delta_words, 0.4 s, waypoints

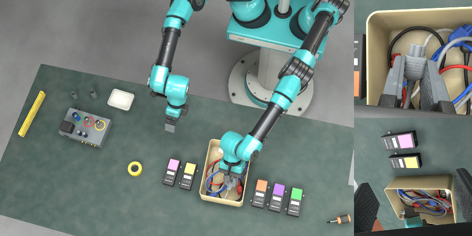R -206 1782 725, -18 94 -30, 29 34 89, 94. L 10 1953 511, -6 81 -58, -91 19 36, 22. Camera 2053, -10 92 38, 99 11 0

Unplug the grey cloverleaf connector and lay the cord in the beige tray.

L right 7 down 40 away 11 tipaway 2 cw 6 tipright 7 close 22
